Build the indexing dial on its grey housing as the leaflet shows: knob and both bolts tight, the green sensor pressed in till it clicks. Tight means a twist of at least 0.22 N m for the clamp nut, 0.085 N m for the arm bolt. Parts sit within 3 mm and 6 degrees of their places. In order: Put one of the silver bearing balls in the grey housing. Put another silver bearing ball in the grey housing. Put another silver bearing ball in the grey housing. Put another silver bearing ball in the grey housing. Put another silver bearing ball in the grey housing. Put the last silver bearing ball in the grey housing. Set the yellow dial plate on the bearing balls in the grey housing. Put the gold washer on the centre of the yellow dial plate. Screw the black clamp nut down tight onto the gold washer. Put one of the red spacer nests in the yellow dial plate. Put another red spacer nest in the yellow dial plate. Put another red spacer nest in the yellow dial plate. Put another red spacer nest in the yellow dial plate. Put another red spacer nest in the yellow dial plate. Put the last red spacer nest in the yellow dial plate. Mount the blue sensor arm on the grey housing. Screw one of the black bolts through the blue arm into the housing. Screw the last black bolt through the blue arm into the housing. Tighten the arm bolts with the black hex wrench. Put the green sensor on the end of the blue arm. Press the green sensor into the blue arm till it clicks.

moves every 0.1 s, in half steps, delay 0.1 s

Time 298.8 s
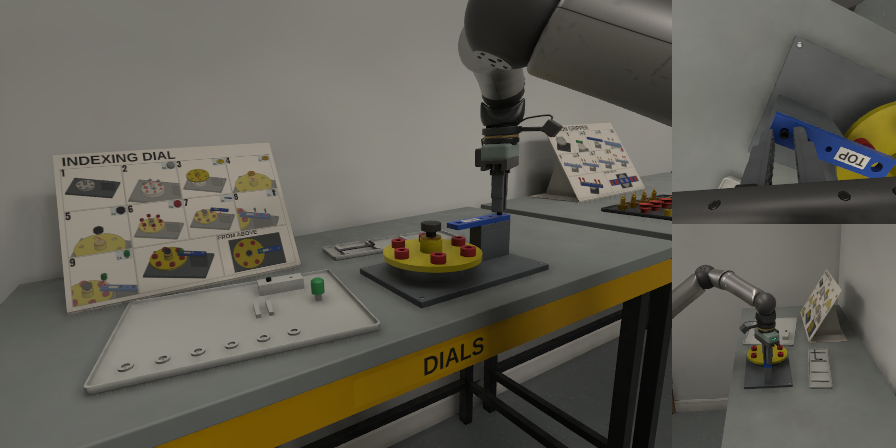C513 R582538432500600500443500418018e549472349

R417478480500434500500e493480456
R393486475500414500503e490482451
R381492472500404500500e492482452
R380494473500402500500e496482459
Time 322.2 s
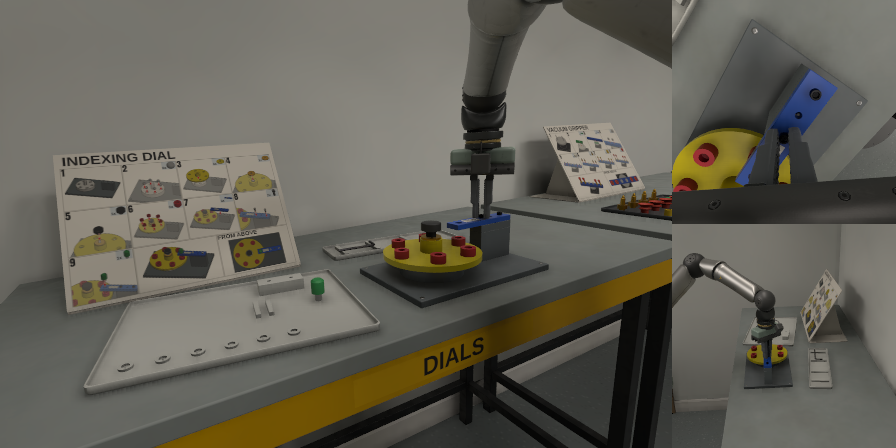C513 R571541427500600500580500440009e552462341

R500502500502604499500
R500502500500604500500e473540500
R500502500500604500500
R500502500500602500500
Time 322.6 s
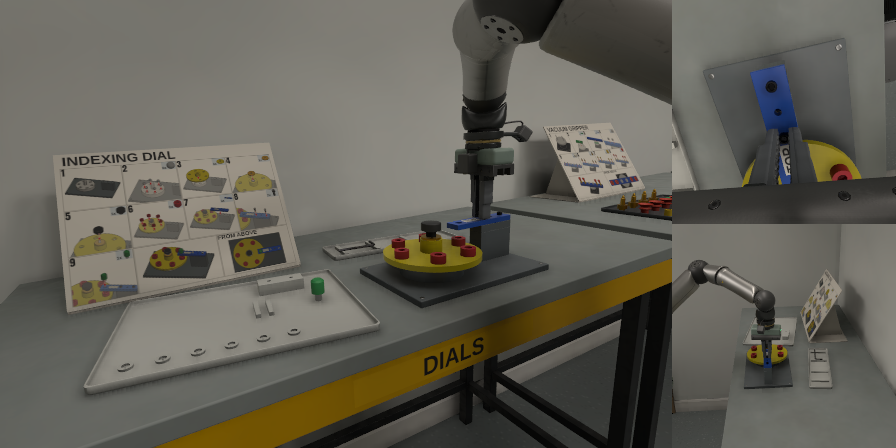C513 R571541427500600500513500401009e547470341

R500502500500602500500e480538502
R500502500500604500500
R500502500500580500500
R500502500500538500500
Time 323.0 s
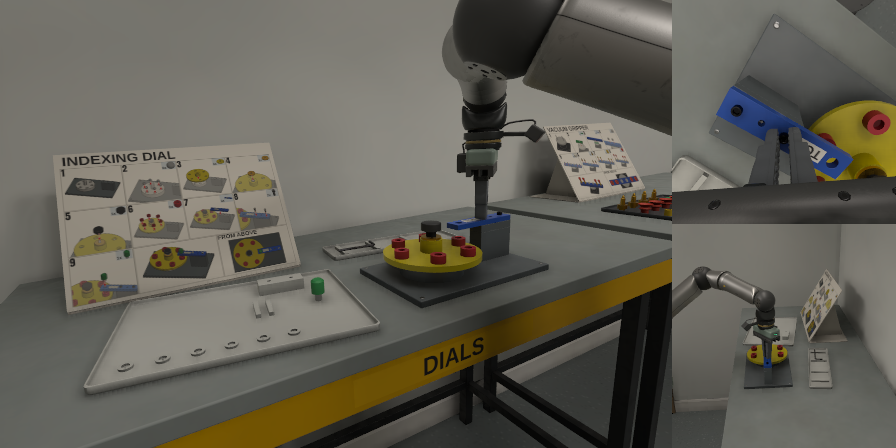C513 R571541427500600500450500414009e544476341

hold
hold
R500502500500500500510
hold
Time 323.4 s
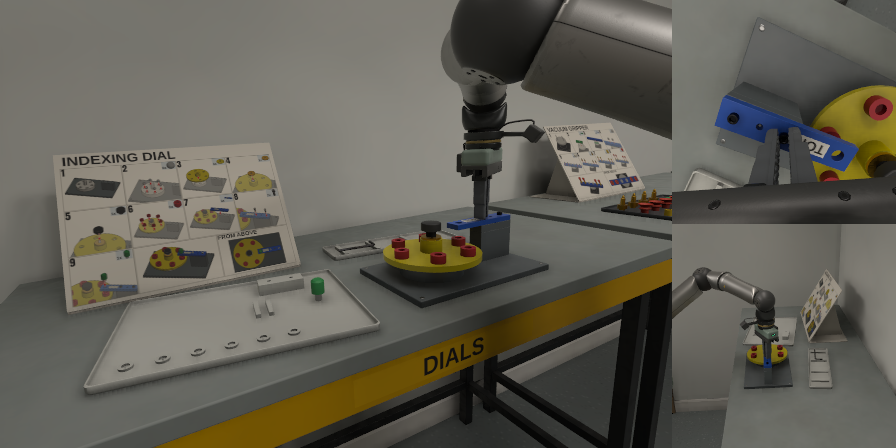C513 R571541427500600500442500419019e543477341

R500500500
hold
R500500500500492500500e498504501
R500500500500456500500e502494499
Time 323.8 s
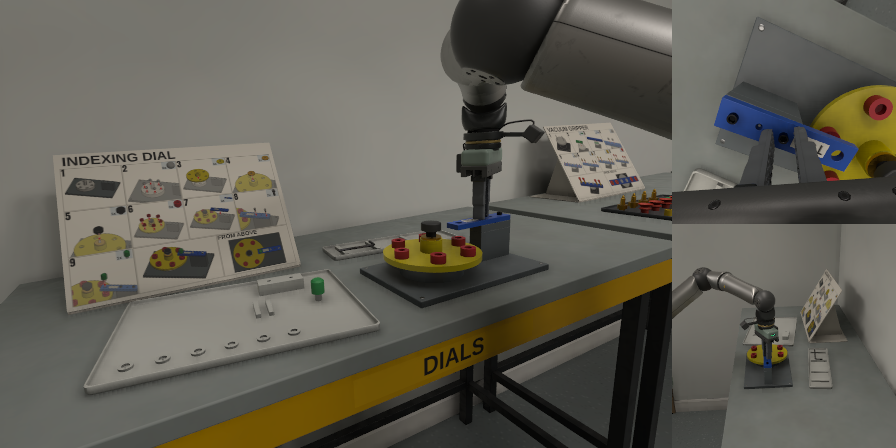C513 R571541427500600500443500418019e543477341

R500500500500418500500
R502498499500400500500
R500500500500398500500e520466496
R500500500500396500500
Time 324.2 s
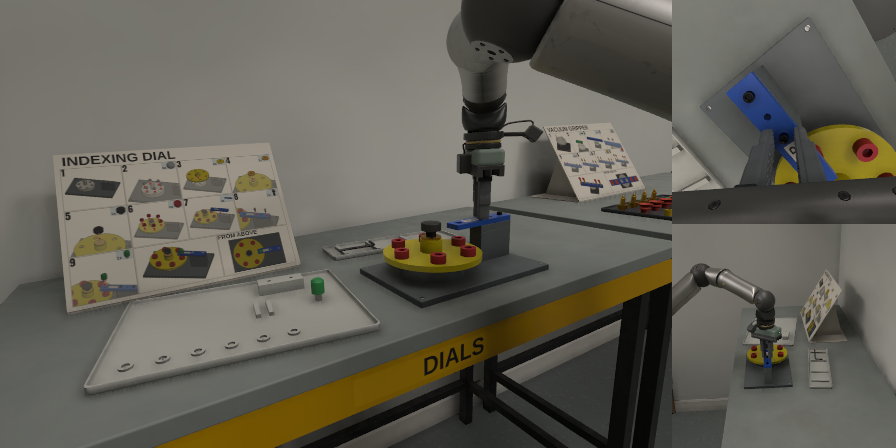C513 R571541427500600500509500400019e547470341

R500500500500396500500e522466498
R500498500500398500500
R500500500500398500500
R500498500500396500500e527466500
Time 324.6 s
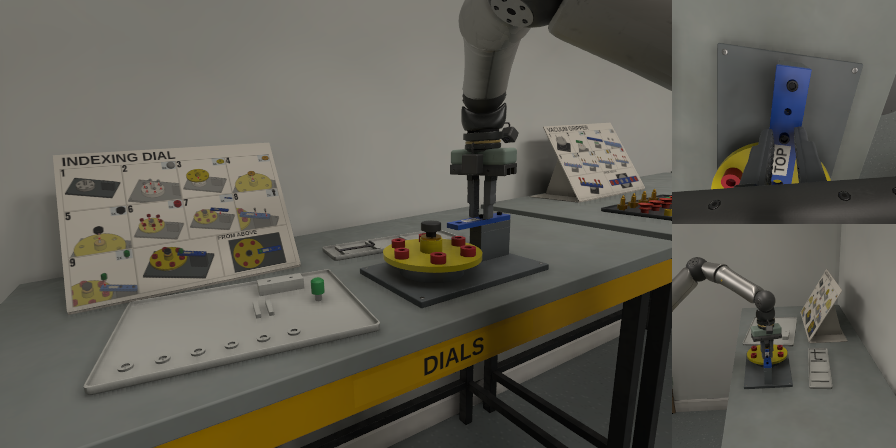C513 R571541427500600500577500436019e552462341

R500498500500396500500
R500500500500398500500
R502500499500398500500e530468504
R500500500500398500500
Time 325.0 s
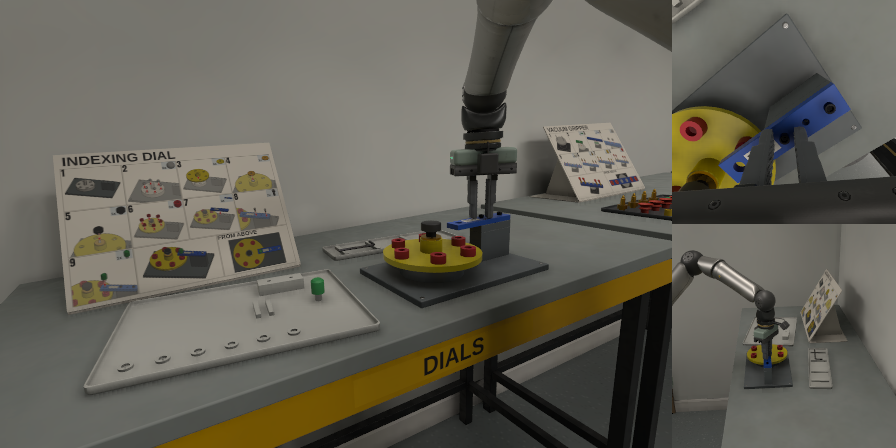C513 R571541427500600500600500510019e559455341

R498500501500398500500
R500498500500398500500e535472504
R500498500500396500500
R500500500500396500500
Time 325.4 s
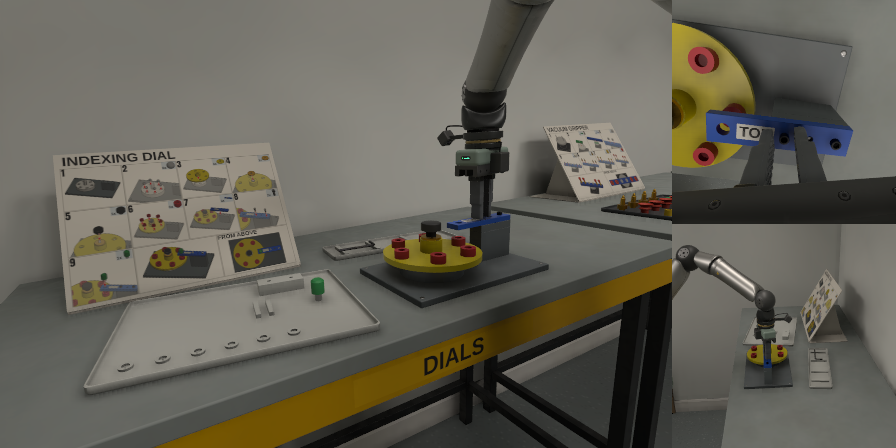C513 R571541427500600500571500571019e565450343

R502500499500398500500e533476507
R500500500500398500500
R498500501500398500500
R500500500500398500500e531484508
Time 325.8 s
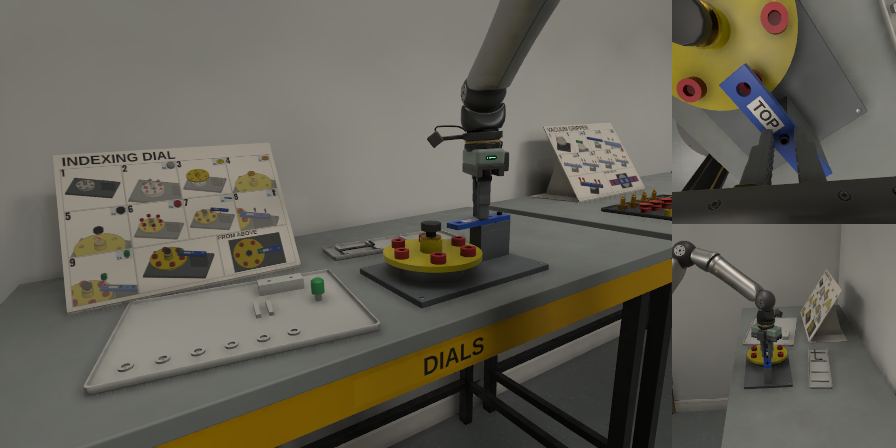C513 R571541427500600500490500599019e575443345

R500498500501398502500
R500500500500396500500
R502500501500396500500
R500500500500398500500e525490507
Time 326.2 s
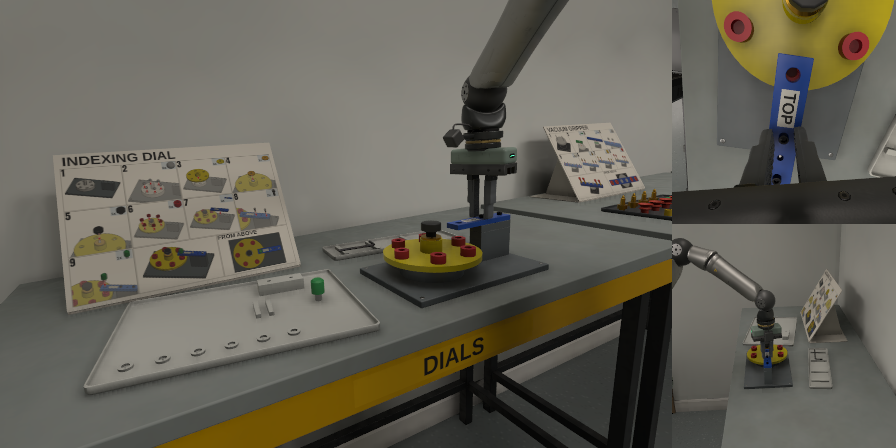C513 R571541427500600500422500563019e582440348

R500498500500406500500
R498498499500440500500
R500500500
hold
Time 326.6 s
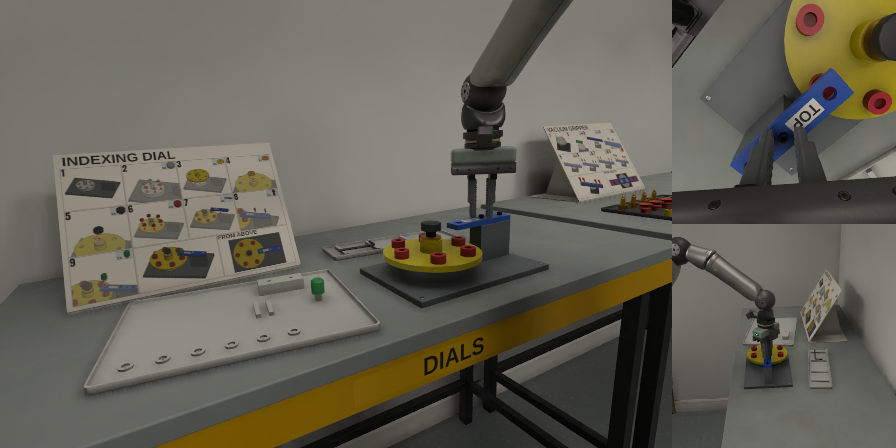C513 R571540427500600500402500522019e585439348

hold
R500500500500500500481
hold
hold
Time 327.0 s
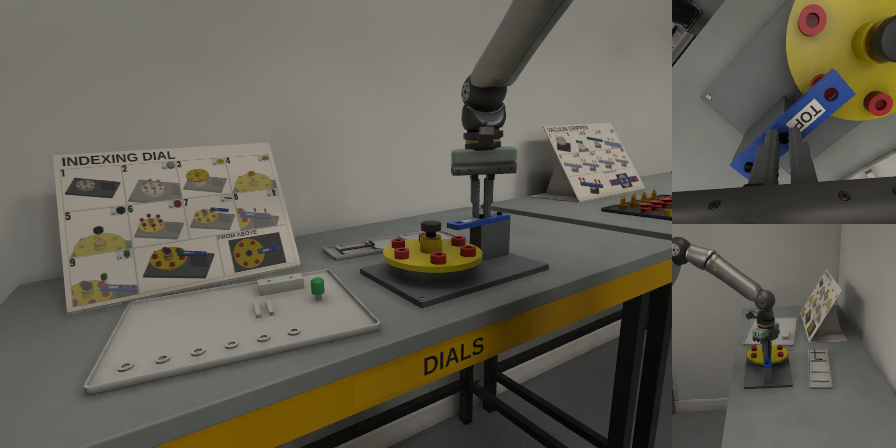C513 R571541427500600500402500522009e585439348

hold
R498500501500508500500
R498500501500544500500
R498500501500582500500
R498500501500600500500
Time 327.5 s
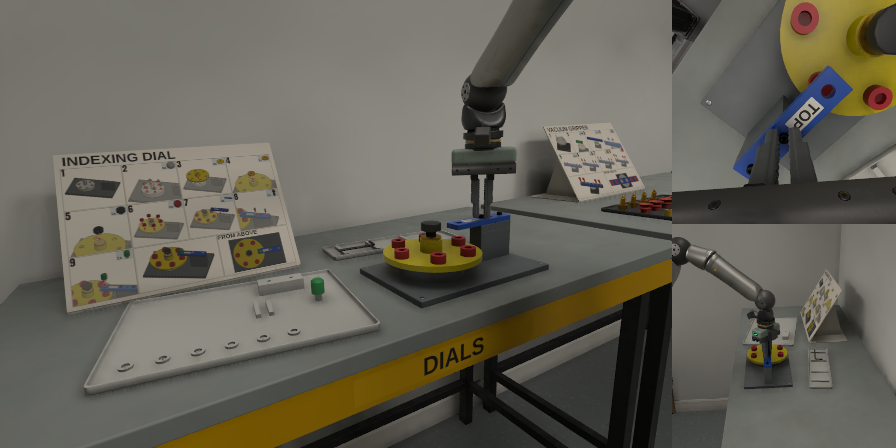C513 R571541427500600500406500535009e584439348

R498500501500604500500e466514489
R498500501500604500500
R498500501500604500500
R498500501500604500500e464518490
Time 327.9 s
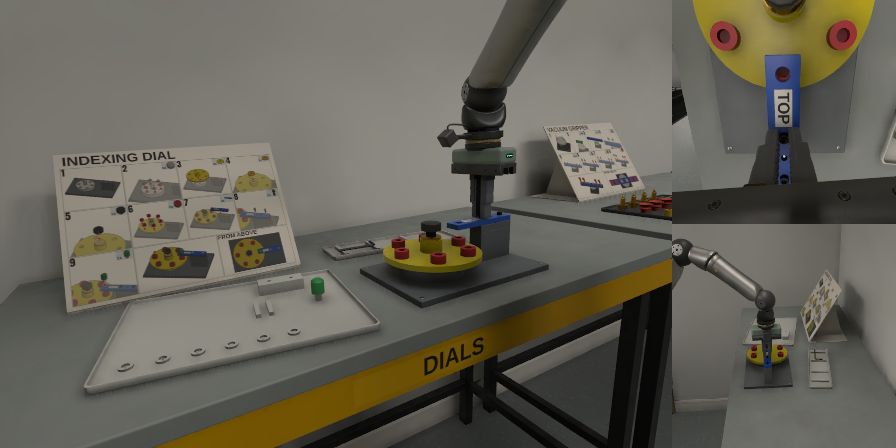C513 R571541427500600500466500594009e576443346

R498500501500604500500
R498500501502604499500
R500500500502604499500e461524488
R500500500500604500500
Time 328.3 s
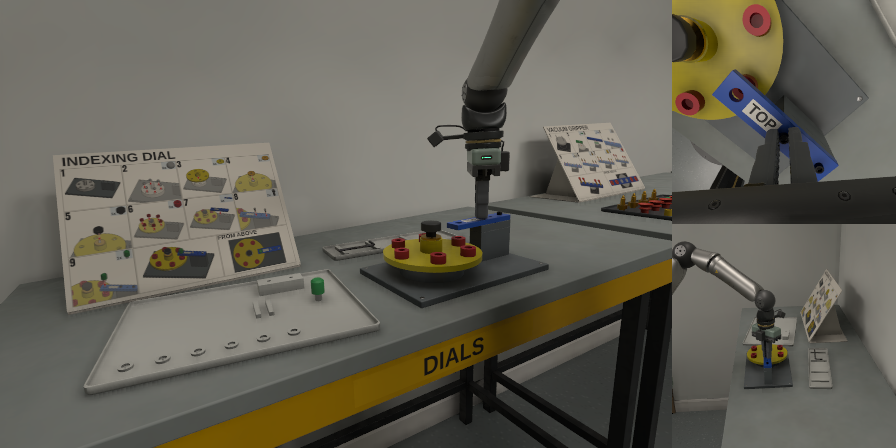C513 R571541427500600500543500590009e568447343

R498500501500604500500
R498502501500602500500e460530493
R498502501500602500500
R498502501500602500500
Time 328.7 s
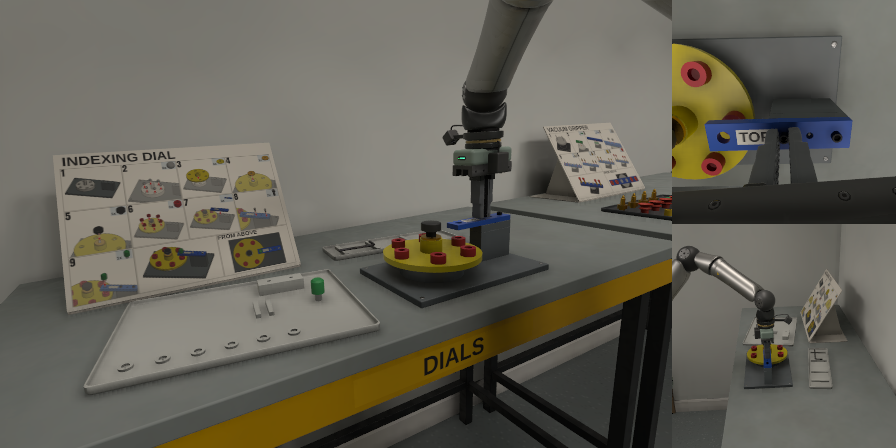C513 R571541427500600500594500533009e560453342

R498502501500604500500e463536494
R498502501500604500500
R498502501500602500500e468538497
R498502501500602500500
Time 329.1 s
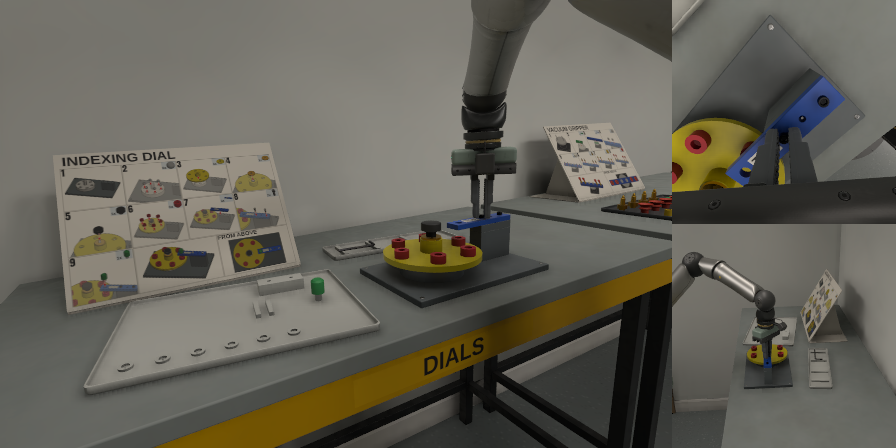C513 R571541427500600500590500456009e553461341

R498502501500602500500e470538498
R498502501500602500500
R498502501500604500500e473538500
R498502501500604500500
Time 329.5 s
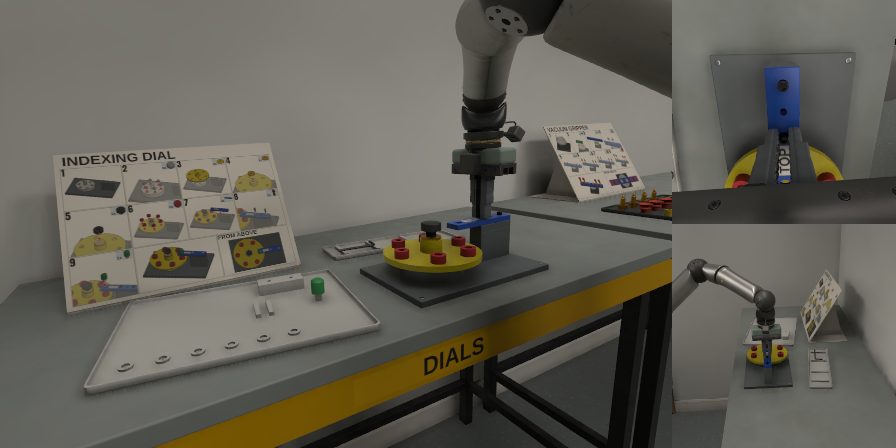C513 R571541427500600500542500409009e549467341

R498502501500604500500e477538500
R498502501502602499500
R498502501502596499500e484534501
R498502501500560500500
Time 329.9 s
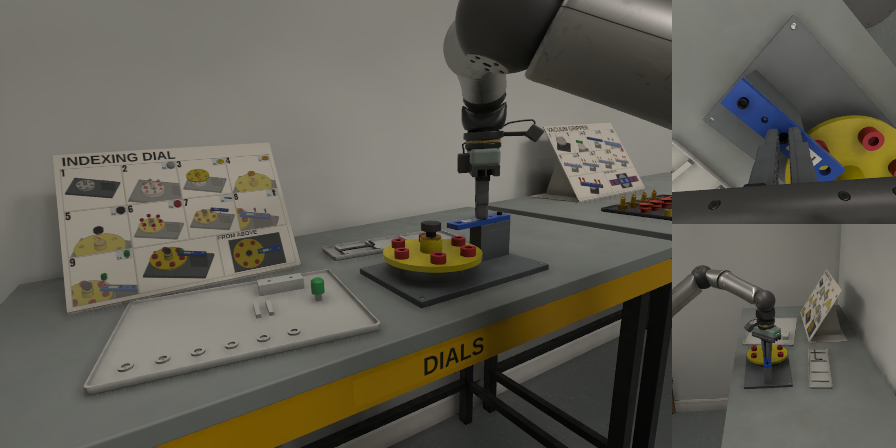C513 R571541427500600500457500410009e543477341

hold
hold
hold
R498502501501500502510
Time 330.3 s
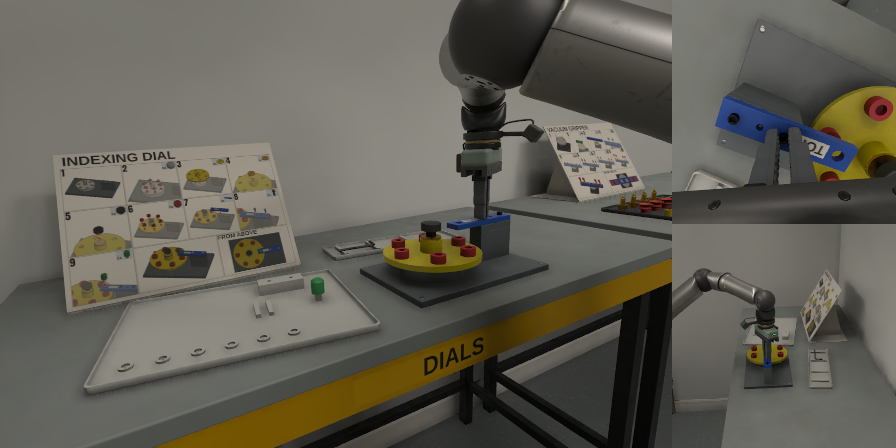C513 R571541427500600500442500419009e543478341

R498502501501500502509
hold
hold
R502500499500476500500
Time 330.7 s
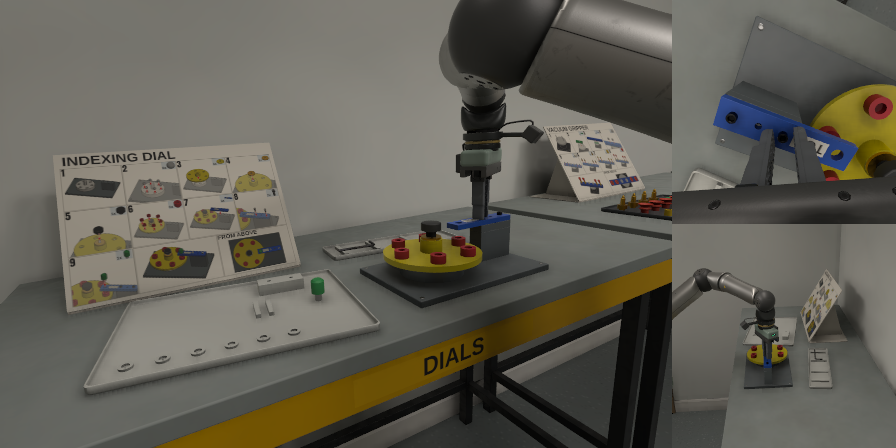C513 R571541427500600500441500419018e543478341

R502500499500434500500e510480499
R502498499500406500500
R500500500500400500500e518466497
R500500500500400500500
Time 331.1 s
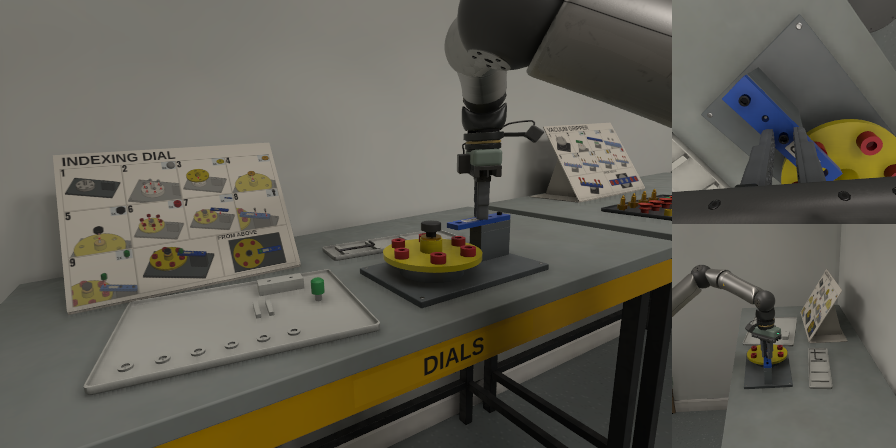C513 R571541427500600500490500401018e545474341

R500500500500398500500e520466498
R500498500500398500500
R500500500500398500500
R500500500500398500500e525466501
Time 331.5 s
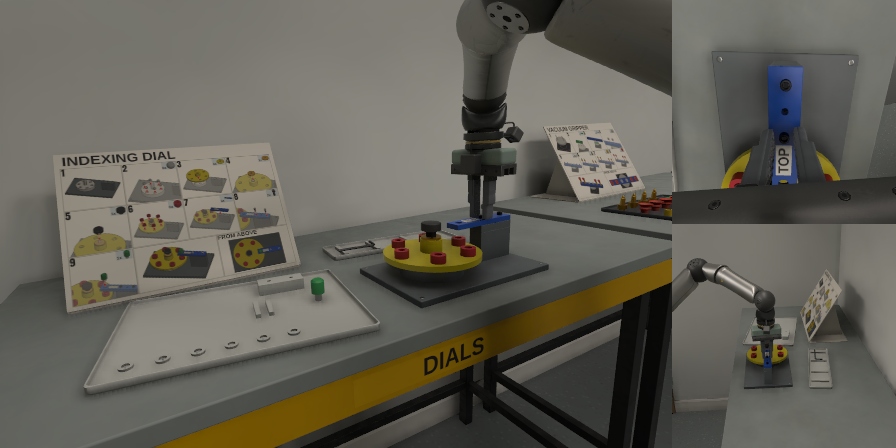C513 R571541427500600500562500422018e550466341

R500498500500398500500
R500498500500398500500
R500498500500398500500e530468502
R500500500502398499500
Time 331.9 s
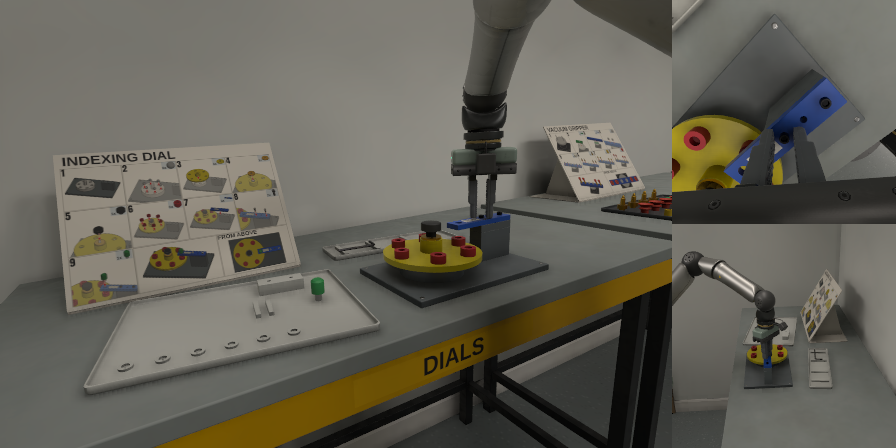C513 R571541427500600500600500497018e558456341

R500500500500398500500
R502498499500398500500e533472507
R498500501500398500500
R498500501500398500500
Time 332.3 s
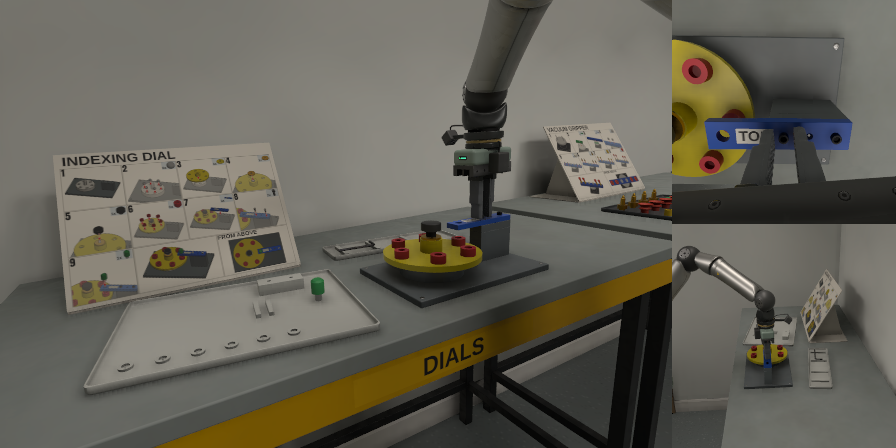C513 R571541427500600500573500569018e565449343

R502500501500398500500
R500500500500398500500e533478507
R499500498500398500500
R500498500500398500500
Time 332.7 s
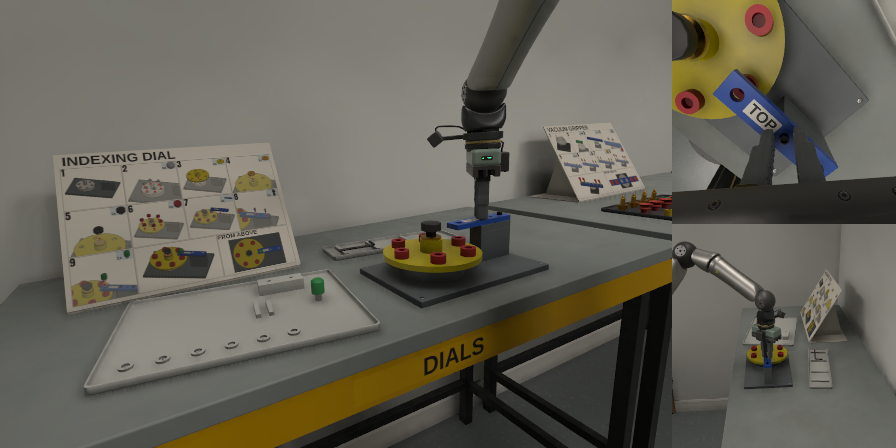C513 R571541427500600500513500599018e571445344

R500498500500398500500e531484508
R500500500500398500500
R500500500500398500500
R502500501501398502500
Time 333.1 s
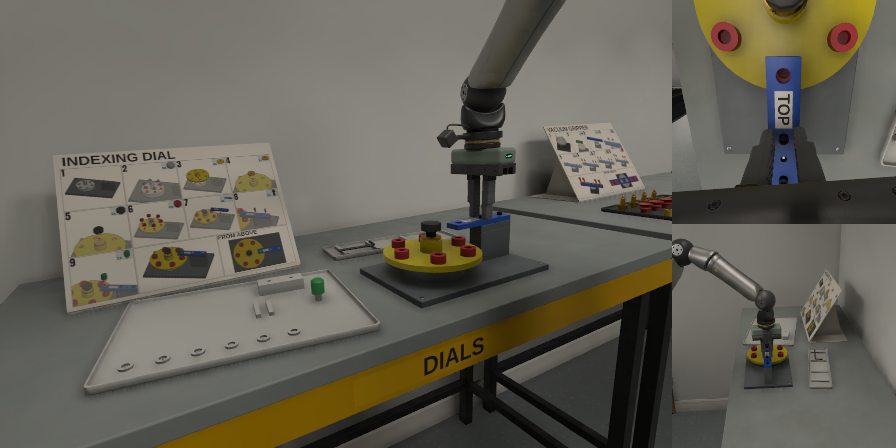C513 R571541427500600500432500573018e581441347

R500500500501398502500e527490507
R499500498500422500500
R498498501500464500500
hold
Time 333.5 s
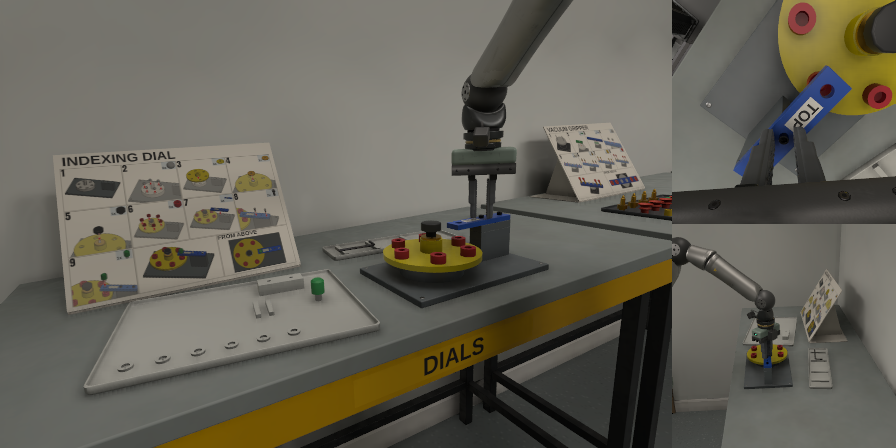C513 R571541427500600500404500528018e584439348

hold
hold
R500502500500500500482
hold
hold
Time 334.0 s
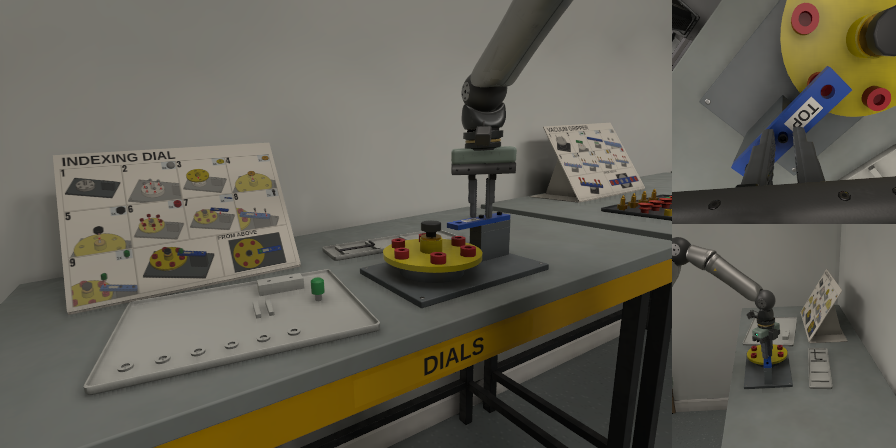C513 R571540427500600500404500527009e585439348

hold
R498500501500526500500
R498500501500570500500
R498500501500598500500
